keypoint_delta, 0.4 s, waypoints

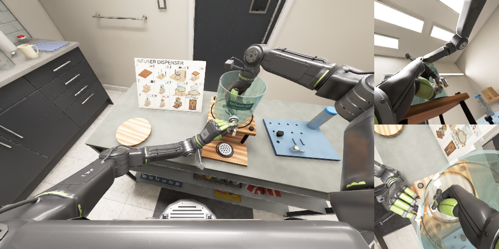R 203 396 380, 9 73 -68, -35 66 66, 0, tips 37 81 89, 20 47 122, 7 44 74, -10 40 66, -21 39 60. L 192 425 319, 95 0 32, 0 100 2, 5, tips 15 -34 124, 15 -63 125, 7 -46 62, -10 -43 56, -22 -42 51. Base. Head 0 52. Camera 600, 0 78 62, 100 0 0

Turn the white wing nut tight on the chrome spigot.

R488519503t499502498i500500500m500500499r500500500l500500500 L501500500500496500500507500t505464483i511547469m500500499r500500499l501500499 B500500500 E500500
